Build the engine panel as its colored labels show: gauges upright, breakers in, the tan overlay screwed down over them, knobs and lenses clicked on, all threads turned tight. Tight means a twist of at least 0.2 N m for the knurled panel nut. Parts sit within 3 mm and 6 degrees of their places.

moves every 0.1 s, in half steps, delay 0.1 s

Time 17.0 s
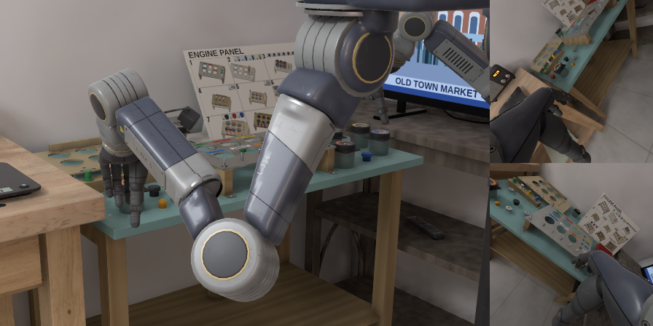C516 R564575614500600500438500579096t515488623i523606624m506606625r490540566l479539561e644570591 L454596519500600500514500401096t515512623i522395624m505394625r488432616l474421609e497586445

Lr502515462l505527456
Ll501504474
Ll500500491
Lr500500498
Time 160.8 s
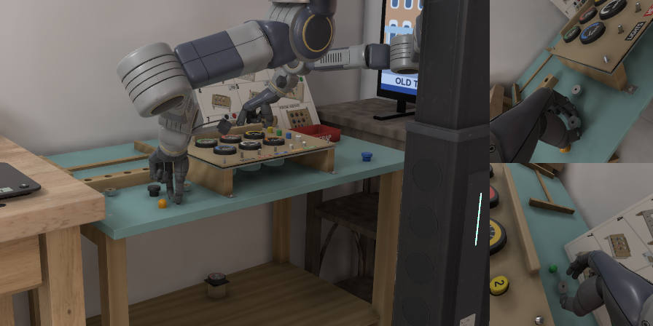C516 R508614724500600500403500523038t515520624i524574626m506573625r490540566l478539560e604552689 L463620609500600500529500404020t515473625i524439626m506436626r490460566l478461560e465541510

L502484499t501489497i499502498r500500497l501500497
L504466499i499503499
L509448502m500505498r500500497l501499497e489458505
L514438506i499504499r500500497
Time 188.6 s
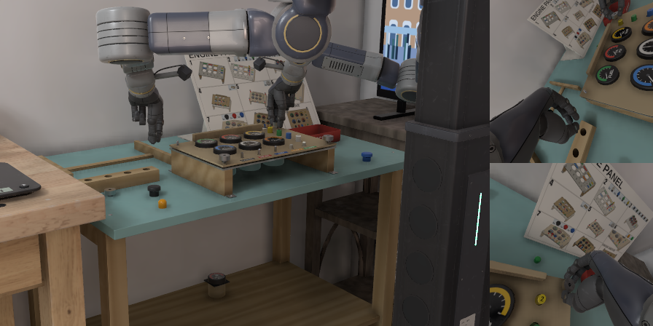C516 R523601711499600498470501595019t515528624i524562626m506563625r490543556l478542551e609567681 L446597646500600500496500400001t515461624i523446625m506444625r490460565l479461559e449525546

L544486554502468499500
L543494550502474499500
Rt502512497 L531506537500480500500e504492553
Rt502510498 L515518519500486500500e503502534
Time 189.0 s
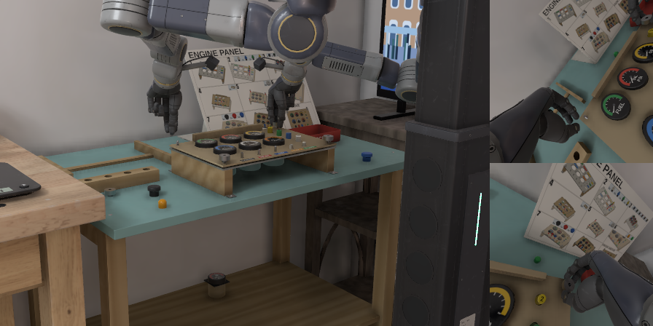C516 R523601711499600498470501595019t515528624i524562626m506563625r490543556l478542551e608567681 L457594660499600501523501403004t515463625i523444625m506444625r490460566l479461560e449516561

L506516507
Rt502511497i498495498
L501502498
Rt502510498i499496499 L501500498
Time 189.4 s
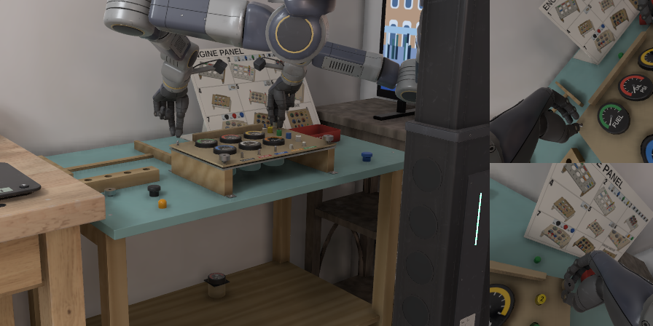C516 R523601711499600498470501595019t515529624i524562626m506563625r490543556l478542551e608568681 L459596663499600500528501404004t515463625i523444625m506444625r490460566l479461560e449517566

hold
hold
Rt501506499i499497499m500499500 L482502497500506500500t500505499i500494500m500494500
Rt500501500i500499500 L462506490500514500500t500514499i500486500m500486500
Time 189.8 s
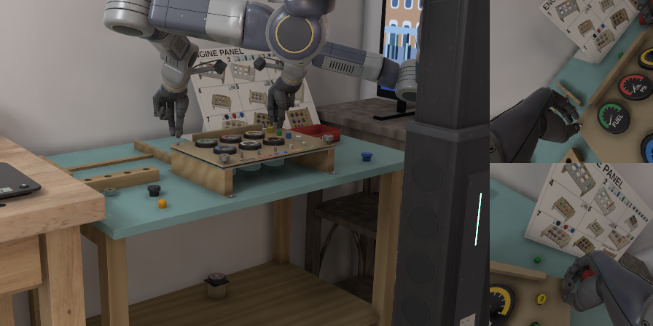C516 R523601711499600498470501595019t515529624i524562626m506563625r490543556l478542551e609568681 L459597663500600500528500404004t515463625i523444625m506444625r490460566l479461560e449517565

Rt500499500i500501500m500501500 L446510477500522500500t500516500i500484500m500484500
R502498499t500498500i500503500m500503500 L438510469500530500500
R502488499t500497500i500504500m500504500 L441512460500534500500
R501480498502500499500t500495500i500507500m500506500r500499501l500500501 L450512454500536500500
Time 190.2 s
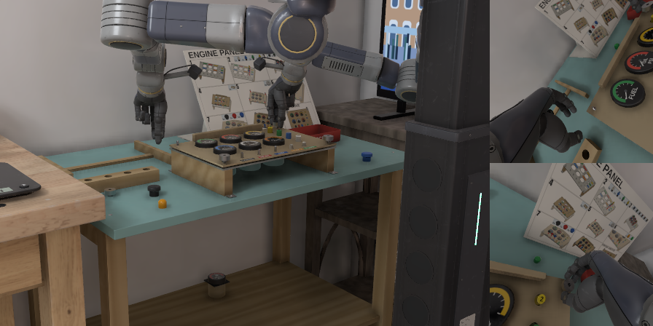C516 R523601711499600498470501595022t515526625i524564626m506564625r490543556l478542551e608568681 L447599659500600500513500401034t515478624i523429625m506428625r490460566l479461560e448522558

Rm500505500r500498504l500499504 L459510449500538500500e504556462
R501496498502500499500t500499500i500503500m500503500l501497504 L464510446500538500500e507546467
R502508499i500502500m500502500r500498506l500499504 L470512444501538502500e508540475
R503516497502498499500r500500504l500500502 L474512445501538502500e507532481
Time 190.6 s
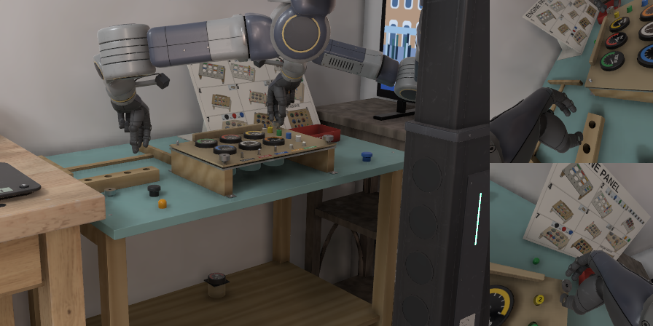C516 R523598711500600500470500595033t515522625i524570626m506570625r490541560l478539554e608566681 L436602646501600500482501402038t515480625i523427625m506427625r490460566l479461560e449535548

R503512497r500500504l500500502 L476512444500538500500e506526490
R502504499r500500502 L477512440498536501500
Rr500500502l501500502 L477514438499536502500
Rr500500502 L476518436500536500500
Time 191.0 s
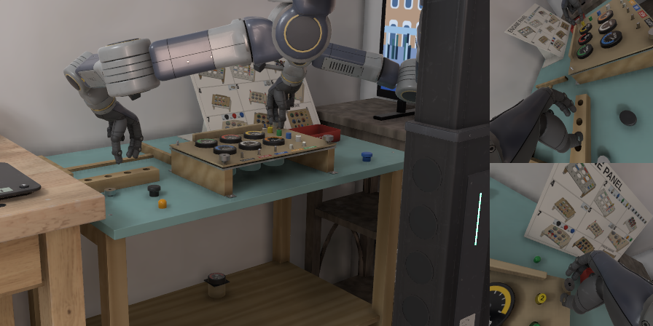C516 R523601710500600500469500595033t515523625i524571626m506571625r490541564l478539557e609567681 L431605633500600500455500411038t515480625i523427625m506427625r490460566l479461560e451541544

Rl500500502 L476524436500534500500
L478526442498530501500
L486528458498522501500e499506513
Rl501500501 L494526477500514500500e498504515
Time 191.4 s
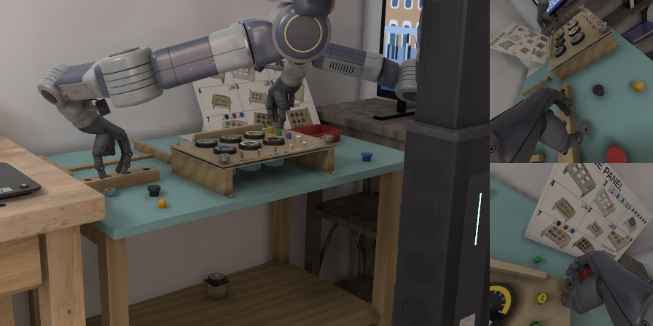C516 R523601710500600500469500595033t515523625i524571626m506571625r490541566l478539559e609568681 L425611620501600500435501424038t515480625i523427625m506427625r490460566l479461560e452545543

L497514490501508502500
hold
L504498499498500501500
hold
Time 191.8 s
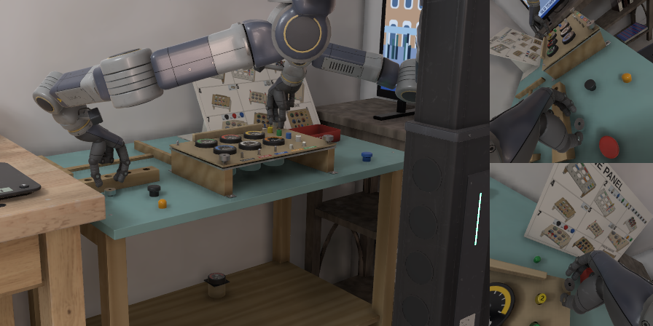C516 R523601710500600500469500595033t515523625i524571626m506571625r490541566l479539559e609568681 L424614618500600501431500427038t515480625i523427625m506427625r490460566l479461560e452545545

L502500499t500498500i500502500m500502500
L502506499t500494499i500501500r500500499l500500499
L504514501t500498500i500502500r500499500l501500500
L504518501t500496499m500501499r500500499
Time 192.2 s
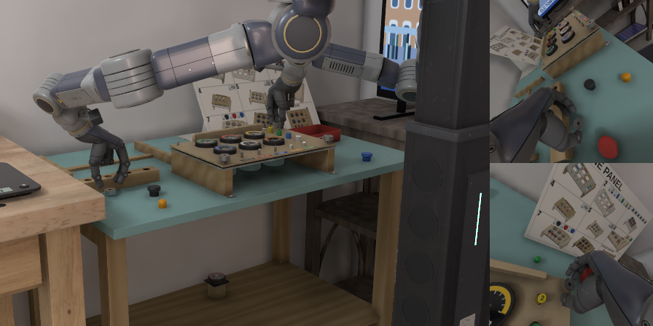C516 R523601710500600500469500595033t515523625i524571626m506571625r490541566l479539559e609568681 L424615618500600500431500427033t515476624i523428625m506428625r490460566l479461559e452546545

L504520499t500501500m500501500r500500501
L501516498
L501512498t500498500i500503500m500503500
L502508499i500504500m500505500
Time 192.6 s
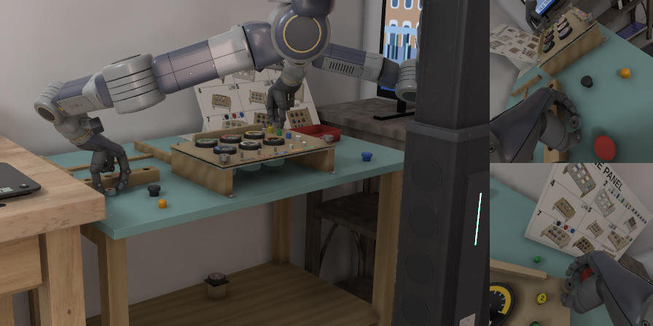C516 R523601710500600500469500595033t515523625i524571626m506571625r490541566l479539559e609568681 L425619618500600500431500427032t515476624i523430625m506430625r490460566l479461560e452548546

L502504499t500496500i500504500
Li500504500m500504500
Lt500497500i500504500m500504500
Lt500497500i500504500m500504500
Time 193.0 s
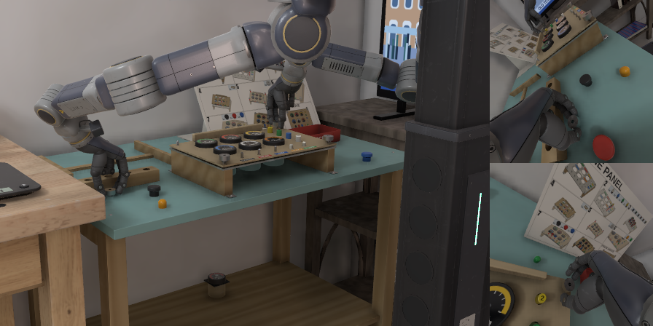C516 R523601710500600500469500595033t515523625i524571626m506571625r490541566l479539559e609568681 L425620618500600500431500427023t515472624i523435625m506435625r490460566l479461560e452549546

Lt500500501i500504500m500502500
Lt500502500i500504500m500499500
Lt500498500i500499500m500501500
L502496499t500493498i500501499m500503499r500500499l500500499
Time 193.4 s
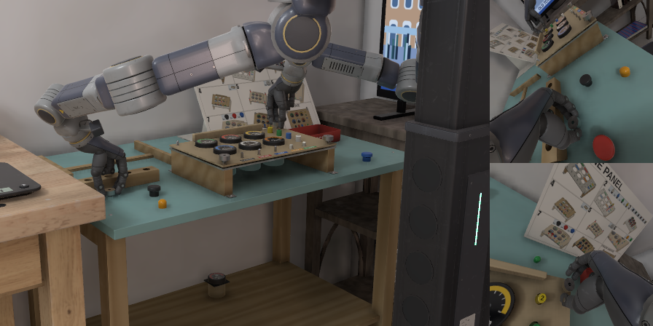C516 R523601710500600500469500595033t515523625i524571626m506571625r490541566l479539559e609568681 L425620618500600500431500427021t515473625i524438625m506436625r490460566l479461560e452549546

L504482501500496500500t501489498i500502499m500505499r500500497l500500497
L507464504500492500500t500493498m500504498
L514450515500484500500t500493498i499503499r500500497e497476480
L524444529500476500500m500505498r500500497l501500497e496472478
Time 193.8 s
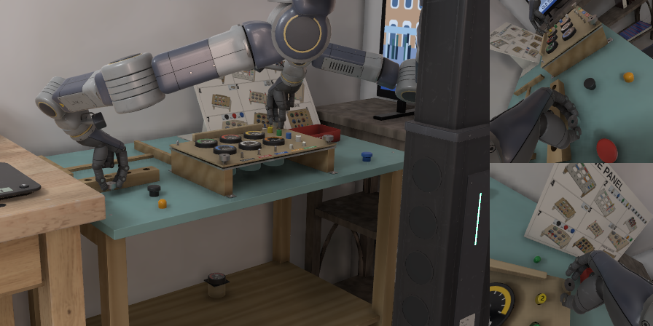C516 R523601710500600500469500595033t515523625i524571626m506571625r490541566l479539559e609568681 L425616619500600500434500425019t515471624i524437625m506436626r490460564l479461557e452547544

L534450540500470500500i499503499r500500497e499478480
L540458547500468500500t500492498r500500497e498480486
L540464549500466500500r500500497l500500498e497478490
L538470548501466502500l500500498e496478499
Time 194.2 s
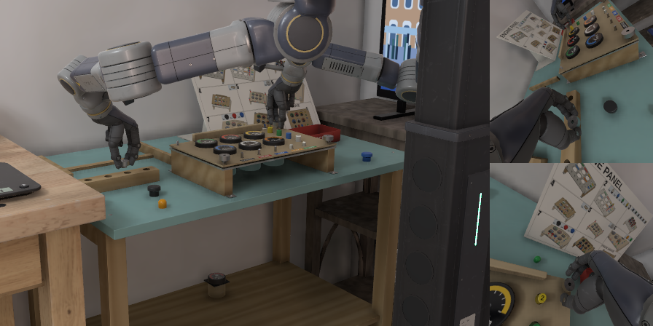C516 R523601710500600500469500595033t515523625i524571626m506571625r490541566l479539559e609568681 L433605628500600499454500411019t515471624i523438625m506437625r491460560l479461554e452542540

L540476547502466499500r500499497l500499498e495472504
L540478547502466499500t501491498
L539478545500464500500i500504499m500505498l500499499
L540478547500464500500r499499499l500499499
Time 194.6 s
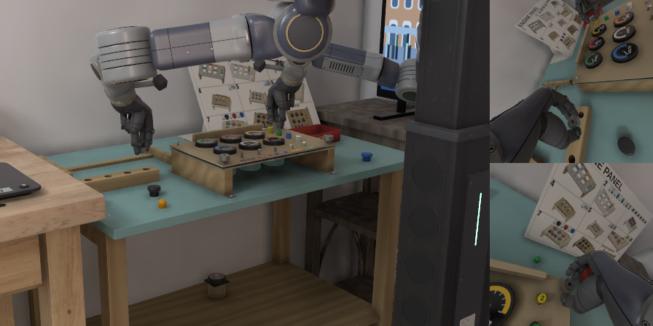C516 R523601710500600500469500595033t515523625i524571626m506571625r490541566l479539559e609567681 L441600639500600500479500402018t515471624i523438625m506437625r491459557l479460552e451535540

L540478549502466499500t500491498e490444538
L540480549500466500500r499499499l500499499e493434550
L542480553500464500500t500490498r500498499
L544480556500466500500
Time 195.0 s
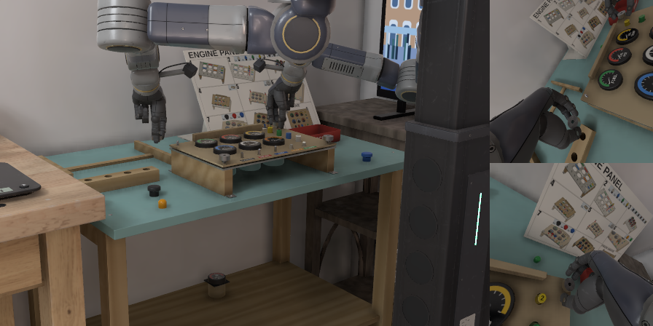C516 R523601710500600500469500595033t515523625i524571626m506571625r490541566l479539559e609568681 L449596650500600499505499400018t515471624i524438625m506437625r490458556l478459551e449523548

L546488554500470500500i499504499m500506498
L540498547502474499500
L527510530502482499500t501490497
L512518513500490500500e502506531
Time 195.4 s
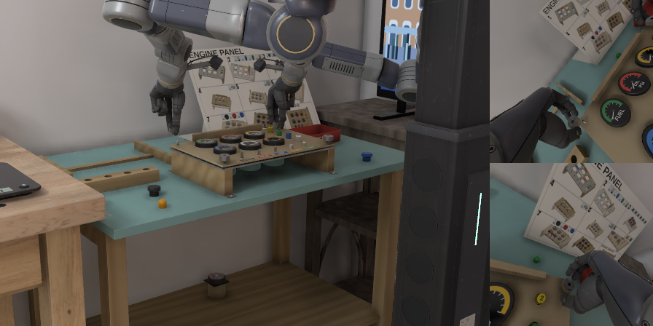C516 R523601711500600500469500595033t515523625i524571626m506571625r490541566l479539559e608568681 L458594662500600500525500403018t515471624i524438625m507437625r490457556l478459551e450514563

L505514503500494500500
hold
hold
hold
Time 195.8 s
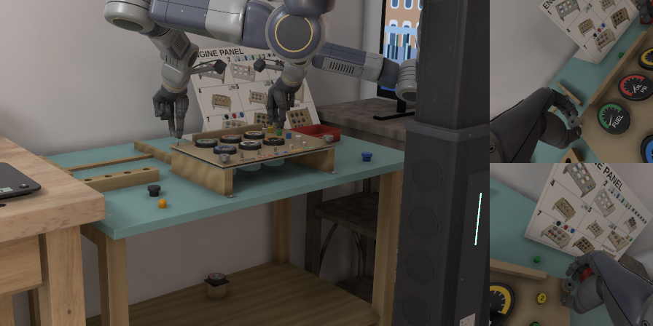C516 R523601710500600500469500595033t515523625i524571626m506571625r490541566l479539559e609567681 L459597663500600500529500404018t516470624i524438625m507437625r490457556l478459551e450514567

hold
L502502499501500502500
L501506498
L501508498501500502500
L501508498
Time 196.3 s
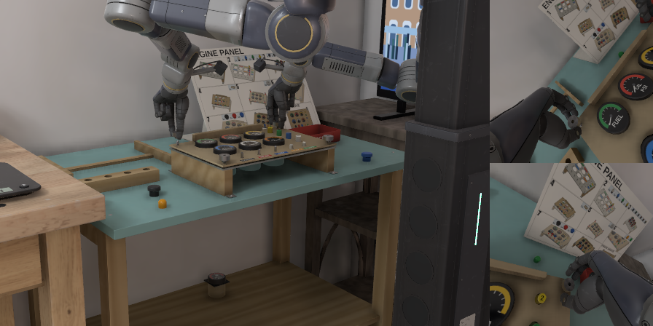C516 R523601711500600500469500595033t515523625i524571626m506571625r490541566l479539559e609567681 L459598663499600500529500404018t516470624i524438625m507437625r490457556l478459551e450515567

L502508499
L502508499
L502508499
L501506498500504500500e501498502
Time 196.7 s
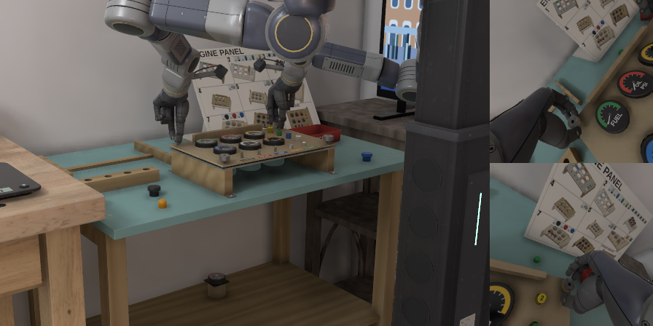C516 R523601711500600500469500595033t515523625i524571626m506571625r490541566l479539559e609567681 L459599663499600500529501404018t516470624i524438625m507437625r490457556l478459551e450516567

L501504498500520500500e503482503
L501500498500538500500
L501498498500546500500
L502500499500548500500
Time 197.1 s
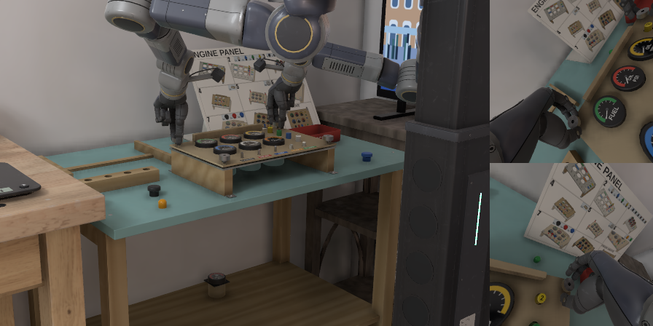C516 R523601711500600500469500595033t515523625i524571626m506571625r490541566l479539559e609568681 L459601663499600500518500402018t517470624i524438625m507437625r490457556l478459551e450515567

L502500499499556502500t498490497e494596477
L502498499501562502500e502620483
L502498499500566500500e512610505
L500498500498576501500e521590538
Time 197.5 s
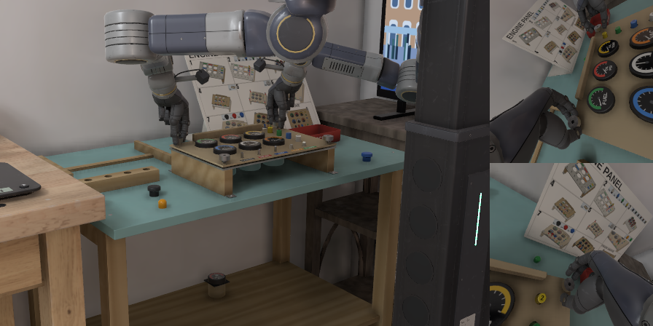C516 R523601710500600500469500595033t515523625i524571626m506571625r490541566l479539559e609567681 L459601663499600500473500404018t516471624i524438625m507438625r490457556l478459551e449533562

L499500498499592502500
L501500498501578502500
L502498499500538500500
hold
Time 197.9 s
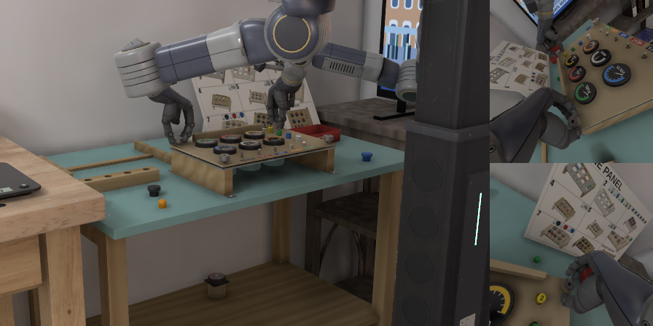C516 R523601711500600500469500595033t515523625i524571626m506571625r490541566l479539559e609568681 L459601663499600501424500435018t516471624i524438625m507438625r490457556l478459551e453546573

L502498499501502502500
hold
hold
hold
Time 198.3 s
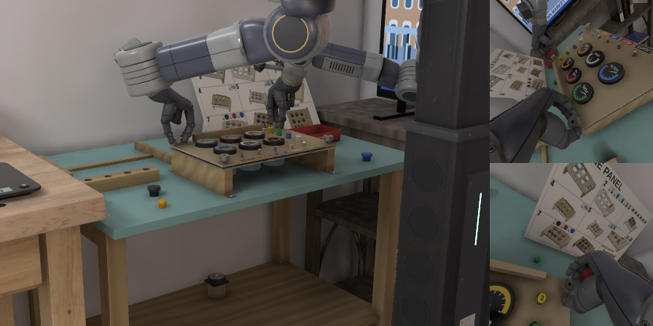C516 R523601710500600500469500595033t515523625i524571626m506571625r490541566l479539559e609568681 L459601663499600501421500439018t516471624i524438625m507438625r490457556l478459551e453546574

Rt500506500i500494500m500496500 Lt498487497m499506498
Ri500493500m500495500 Lt499483495i499507498m499508497
Rt500506500i500493500m500495500 Lt499482495
Rt500506500i500493500m500495500 Lt499482494i499508498m500509496
Rt500500499i500493500m500495500
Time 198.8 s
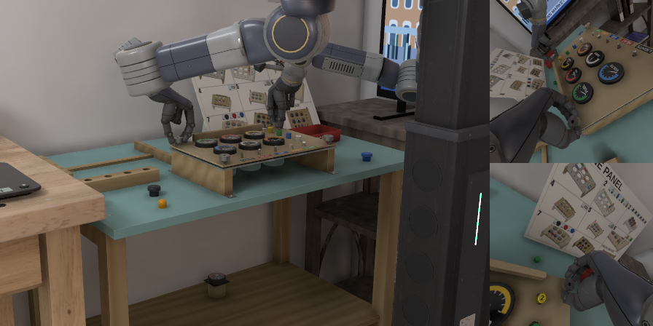C516 R523601710500600500469500595024t515528625i524566626m506567625r490541566l479539559e609568681 L459601663499600501421500439017t516470624i524438625m506438625r490457556l478459551e453545574

Ri500498499m500495500
Rt500506498i499495498m500499499 Lt498482494
Rt501515497i498493498m500497498r500500498l500500499
Rt502522495i498489497m500494497r500500497l500500497
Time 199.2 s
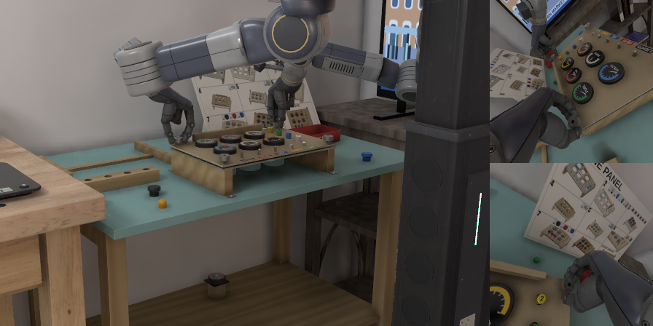C516 R523601711500600500469500595020t515527624i524562626m506563626r490541566l479539559e609568681 L459601663499600501421500439017t516470624i524439625m506438625r490457556l478459551e453545574

Rt502522493i498488496m499492496
R502498499500506500500i498487496r500500497l501500497 L502498499500502500500
R502498499500526500500r500500497 L502498499500510500500
R502498499500550500500m500492497l501501498e452494501 L502498499498520501500
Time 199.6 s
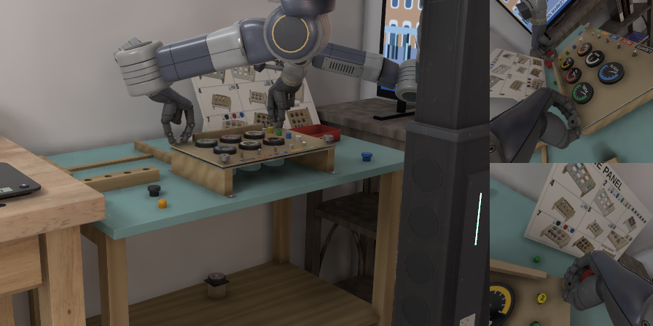C516 R523601710500600500471500596017t515530625i525562626m506563625r490541563l479540556e608568681 L459601663499600501421500439017t516470624i524439625m506438625r490457556l478459551e453545574

R502498501500572500500t503520494r500500497l500500498 L500498500498530501500
R502498501500588500500 L500500500501536502500
R504498499500592500500r500501497l500500498e409486488 L501498498501538502500
R504498499500590500500 L501498498500538500500
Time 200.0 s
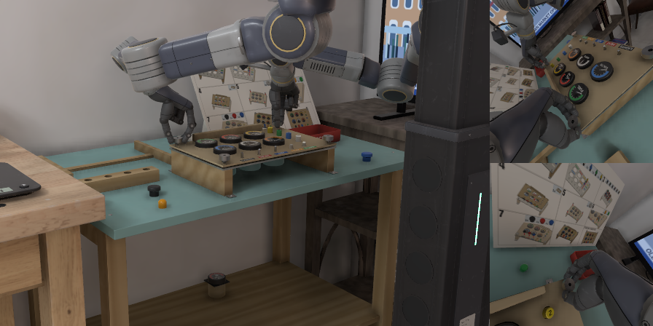C516 R523601710500600500522500598017t514530625i525561626m506563625r490540559l479540554e594567679 L459601663499600501410499457017t516470624i524439625m506438625r490457556l478459551e455544581

R501500498500576500500e432458502 L502498499498532501500
R503500497499562498500t504521493r499501498l500501499e453424525 L502498499499526502500
R504500499500558500500t504519494i498490496e461416525 L502498499501524502500t499484495i499507498m499509497
R504498499500558500500t501509498i499495499m500496499r500500499e459428509 L502498499500524500500t499493498i499503499m500504499
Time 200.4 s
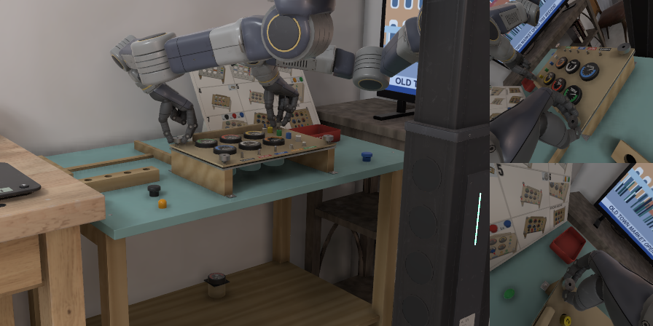C516 R523601710500600500573500569017t514530625i525561626m506563625r490542557l479540552e580557681 L459601663499600500402499480017t516470624i524439625m506437625r490457556l478459551e458542590

R504498499500558500500t499500500i500501500m500501500r501499501l500499501e456442498 L502498499500524500500t500501500i500499500m500499500
R504498499500542500500t500498500i500502500m500502500 L502498499500518500500t500502500i500498500m500498500
Rt500498500i500503500m500503500r500500501e486488495 L502498499498508499500t499503500i500497500m500497500
R504500499498482501500t501497500i500504500m500504500 L501498498498482499500t499503500i500497500m500496500
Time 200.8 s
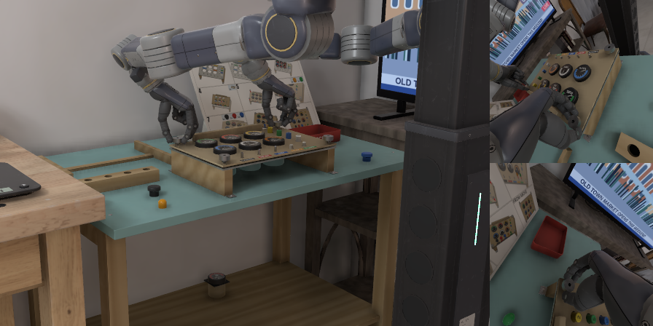C516 R523601710500600501594499535021t513528625i525562626m506565625r491541557l478540552e572545681 L459601663499600501400500496021t517472624i524437625m506436625r490457556l478459551e462541596

R504500499500452500500t501494499i499509499m500507500r500499502l501500502 L501498498500452500500t499505500i500493500m500495500r500501502l500501502
R501498498501426502500i499507499m500504500r500500504l500500503e553496527 L501498496500426500500i500495500m500496500r500502506l500502505e459520410
R501498498501408502500t501497500i499504500r500499503 L503498495500408500500t499502500r500501505
R502498499500402500500t501500500e579488530 L503498497500402500500r500501503e471520394
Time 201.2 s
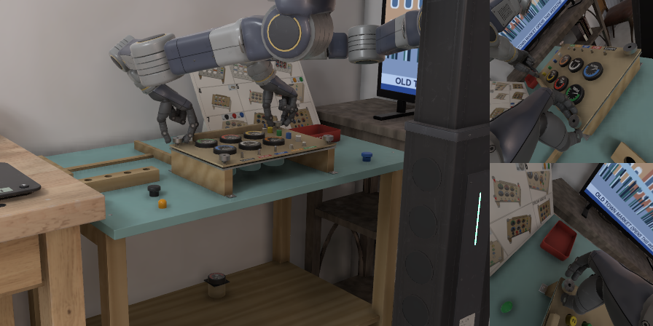C516 R523601711500600500583500556031t514524625i524569626m506570625r491541559l479540554e579545685 L459601663500600500404500472029t516476624i524432625m506431625r490458557l478459552e456543585

R501500498500402500500i500499500r499500502l500500502 L504498499501402502500i499500500r500500502l501501503
R502498499500410500500r500500502e581484521 L504498499500408500500r500500502e486494427
R504498499500422500500t500501500r500500502 L504498499502420499500r500500502l501501502
R502500499500428500500r500500502l500500502e567486509 L502498499502428499500r500500502l500500502
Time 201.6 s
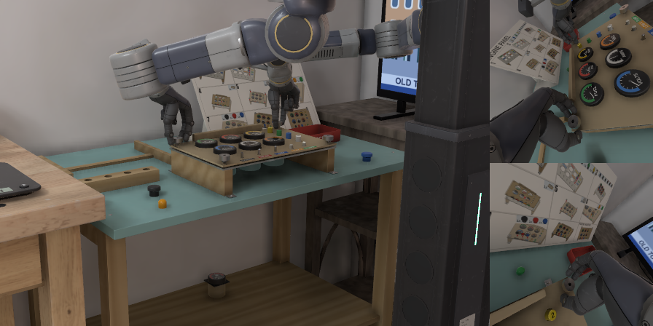C516 R523601710500600500516500599033t515522624i524570626m506571625r490540563l478540557e597542691 L459601663500600499454499411032t515477624i524430625m506430625r490459562l479461557e451545564

R502500499500430500500r500500502 L502500499502430499500r500500502
R502498499498432501500r500500502 L502498499500430500500e495478497
R501498498498432501500r500500502l501500501e558490499 L502498499500430500500r500501501
R502498499501430502500l501499501e555484497 L502498499500428500500r500501501
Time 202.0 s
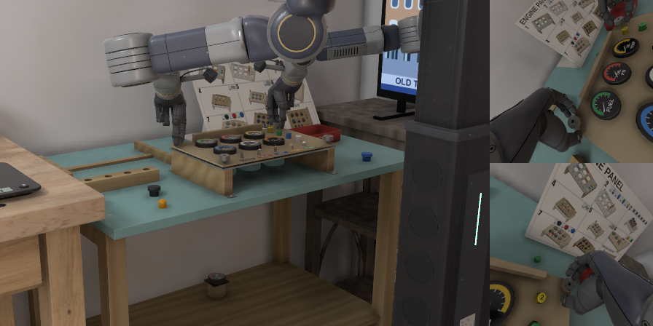C516 R523601710501600500468500595032t515523624i524570625m506571625r490540565l478540559e612539692 L459601662500600500500500400032t515477624i523430625m506430625r490459565l479461559e450539559

R502498499501424502500e545470498 L500500500500424500500
R501500498498424501500 L500498500500422500500
R500498500500430500500e522480498 L500498500500426500500
R500498500501434502500 L502498499500432500500
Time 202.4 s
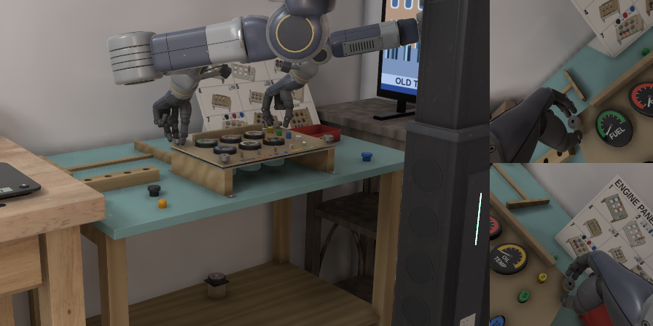C516 R523601710501600500418501558032t515523624i524570625m506571625r490540566l479539560e622534692 L459601663500600500559499419032t515477624i523430625m506430625r490460566l479461559e450540566

R501496502501436502500 L499500498501434502500
R500498500500434500500 L501500498500434500500
R501498496500432500500 L502498499500434500500e524508564
R499498496501428502500e467566493 L502500499498432501500
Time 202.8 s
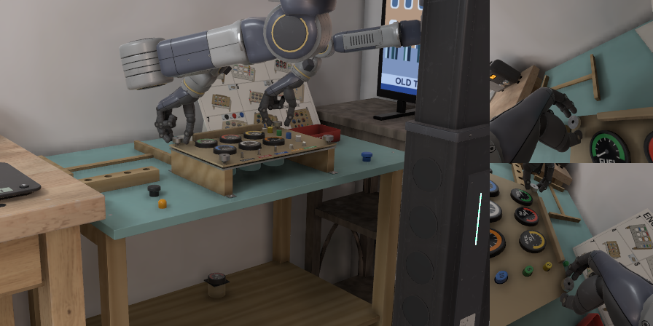C516 R523601711501600500401501512032t515523624i524570625m506571625r490540566l479539560e624537691 L459600663500600500591500459032t515477624i523430625m506430625r490460566l479461559e454544578

R501500498500418500500 L499500498500420500500
R503502495499408498500 L499500498500408500500e546514577
R499498498502402499500 L499498498498402501500
R499498498502400501500t500502500i500497500m500497500 L501498498498402501500t500498500i500503500m500503500
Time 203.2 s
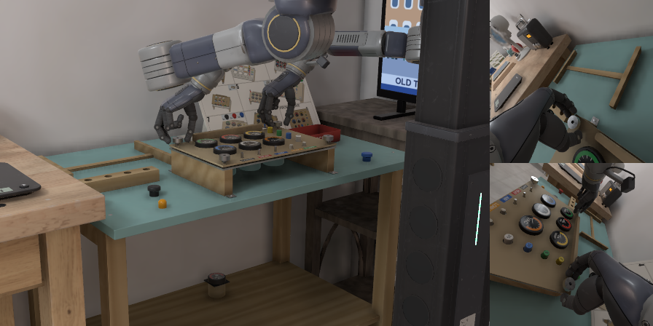C516 R523601711500600499408500461032t515523624i524570625m506571625r490540566l479539560e612546691 L459601663500600501599500510032t515477624i523430625m506430625r490460566l479461559e462547593

R501500496500408500500t500505500i500495500m500495500 L503500495500412500500t500495500i500505500m500505500e550500561
R501498498500424500500i500495500m500495500 L501500496501426502500i500505500m500505500e537476550
R501496498502454499500t500505500i500495500m500495500 L499498496501456502500t500496500i500505500m500505500
Rt500504500i500495500m500495500 L499496498500484500500t500496500i500505500m500505500
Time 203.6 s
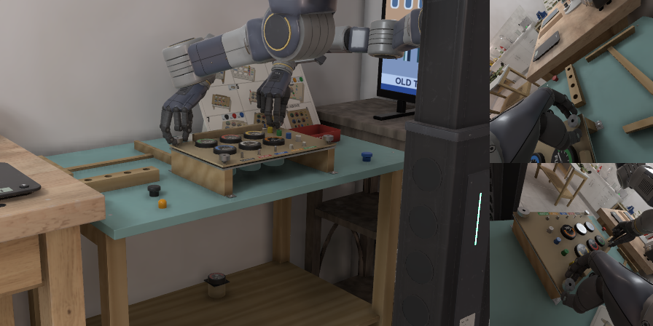C516 R523601711500600499456499410026t515526624i524567626m506567625r490540566l479539560e588542689 L459601663501600500569500572025t515474624i523434625m506434625r490460566l479461559e472546607

Rt500499500i500494500m500495500 Lt500496500i500505500m500500499
Rt500502499i499498499m500499499 Lt500499500i500501500m500502499
Rt501510497i499496498m500496498r500500498l500500499 Lt500493498i499504498m500506498r500500499l500499499
Rt502518495i498494498m500494497r500500497l500500497 Lt501488496i499507497m500509497r500500497l501500497
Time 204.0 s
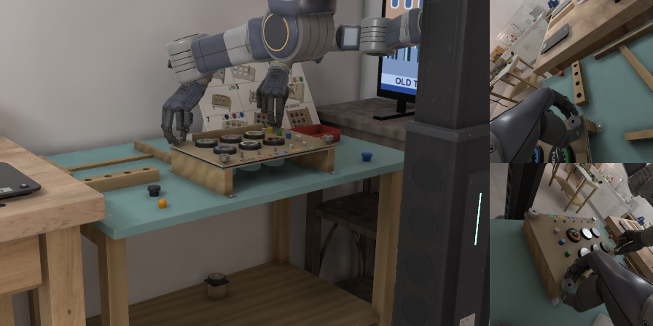C516 R523601710500600500468500405021t515527625i524562626m506563626r490540566l479539560e585541688 L459601663500600499559500581020t515471625i524437626m506435625r490460566l479461559e473545608

Rt502519494i499491497m499491496l501500497 Ll501499497
Rr500500497 L501500498t501488497i499507498r500500497
Rt501517495i499490497r500500497l501501497 Lm499508497r500500497l501499498
Ri498491497 Ll500500498
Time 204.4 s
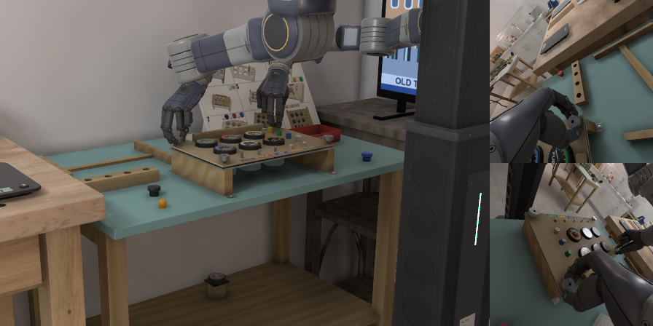C516 R523601711500600500468500405017t516530624i524562625m506563625r490540563l479539557e585541688 L459601663500600499559500581018t515470624i524438625m507437625r490460563l479461556e473545608

Rr500500497l500500498 Lr500500497l500500498
Rr500500497l500500498
R503498497500510500500 L501500498500512500500r500499497l500499498
R501498498500536500500 L501500498502538499500e478496479
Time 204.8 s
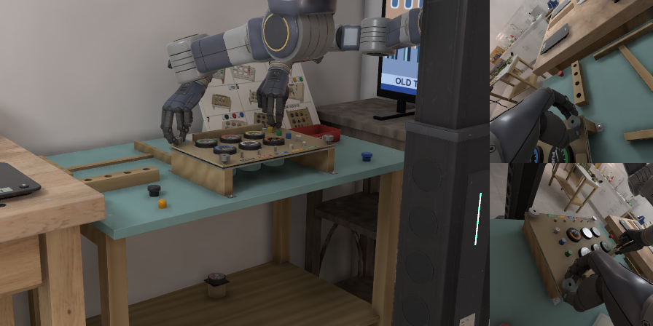C516 R523601711500600500467500406017t515530624i524562625m505563625r491540559l479540553e585541688 L459601663500600499560500580018t515470624i524438625m506437625r490460559l479460554e473545608

R501498498500564500500r499501498l500501498 L501498498502564499500
R503498497500586500500e609522512 L501498498500584500500t500486496i499507498r499499498l500499498
R502498499501598502500 L501500498500596500500t499488497m500507498
R502498499501600502500r500502499l500501499 L501500498500598500500t499487496e449482429
